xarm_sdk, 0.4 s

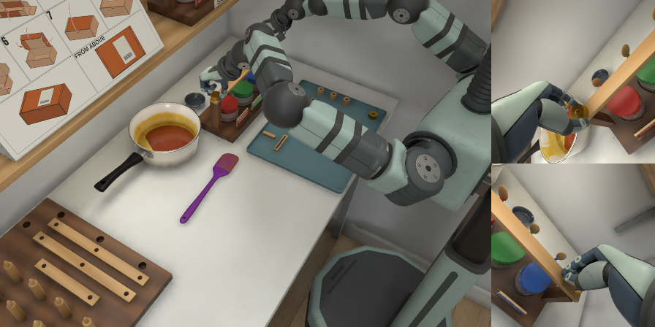R 683 -37 146, 1 -1 -100, 98 18 1, 0, tips 13 37 103, 20 41 105, 5 40 104, -8 36 47. L 638 207 148, 0 1 -100, -98 -19 0, 14, tips 12 -20 105, 13 -58 106, 5 -36 63, -8 -34 55. Base. Camera -48 888 971, 42 -50 -76, -74 -67 3
right.set_servo_cartesian([682.6, -37.0, 146.5, 179.6, 0.6, 100.6])
right.set_gripper_position(0)
right.move_thumb(12.6, 37.4, 103.3)
right.move_index(19.9, 40.7, 104.9)
right.move_middle(4.9, 40.4, 104.3)
right.move_ring(-8.4, 36.4, 46.7)
left.set_servo_cartesian([637.8, 207.5, 147.6, 179.9, 0.7, -79.0])
left.set_gripper_position(147)
left.move_thumb(12.2, -20.4, 104.7)
left.move_index(12.9, -57.7, 105.7)
left.move_middle(4.8, -36.2, 62.5)
left.move_ring(-8.4, -33.8, 55.3)
base.move(0.0, 0.0, 0.0)

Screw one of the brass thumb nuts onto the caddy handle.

right.set_servo_cartesian([681.1, -37.5, 139.9, 180.2, 0.6, 100.7])
right.move_thumb(14.0, 48.8, 98.6)
right.move_index(18.4, 34.7, 102.7)
right.move_middle(4.9, 35.6, 101.5)
right.move_ring(-8.4, 35.8, 47.1)
left.set_servo_cartesian([638.8, 207.5, 147.2, 179.9, 0.7, -79.0])
left.set_gripper_position(0)
left.move_thumb(13.4, -28.3, 102.7)
left.move_index(13.7, -49.9, 104.2)
left.move_middle(4.8, -36.2, 60.5)
left.move_ring(-8.4, -33.8, 54.3)
